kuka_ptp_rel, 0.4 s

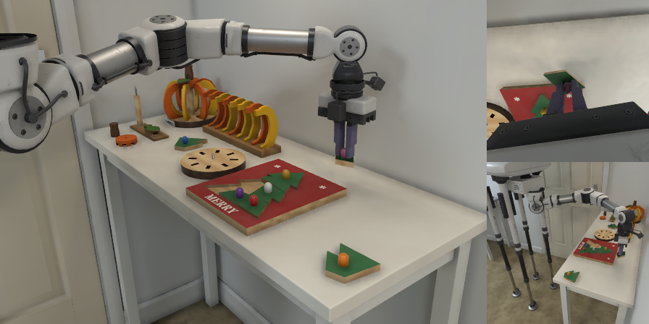R joints -38 99 97 72 79 86 127, 865 21 84, 1 -1 -100, 34 -94 1, 15. Torso joints 608. Base. Camera 285 -759 450, 37 85 -38, 91 -42 -4

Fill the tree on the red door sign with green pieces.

PTP_REL {A1 -16.71, A2 5.46, A3 -1.94, A4 25.01, A5 -3.15, A6 -3.25, A7 -29.59}
GRIP(0.3)
SET_torso({t1 -1.7})
